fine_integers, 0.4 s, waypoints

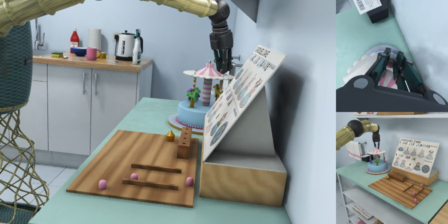R 1017 42 1081, 23 25 -94, 71 -70 -1, 18. Base. Camera 852 -1409 1244, -4 97 -25, 100 6 8
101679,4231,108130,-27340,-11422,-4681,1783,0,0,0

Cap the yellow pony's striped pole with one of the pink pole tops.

101687,4274,108120,-27345,-11424,-4701,3201,5,1,2
